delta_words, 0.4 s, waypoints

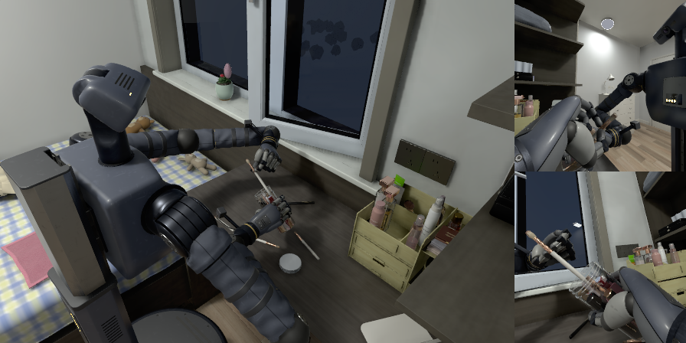R 57 751 879, 31 35 89, 76 -64 -1, 36, tips 15 21 125, 20 81 127, 4 63 125, -13 73 121, -28 82 109. L -9 651 915, -46 50 -73, -42 61 67, 0, tips 17 -36 106, 19 -55 108, 7 -45 65, -10 -42 58, -22 -41 53. Base. Camera 880, 0 57 82, 100 0 0

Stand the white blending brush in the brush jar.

R up 1 tipaway 0 close 15t499532492i500491500m501490497r500505501l500493501 L right 12 down 16 near 7 tipright 1 open 1t500496498i500503498m500500500r500500500l500500500 B500500501
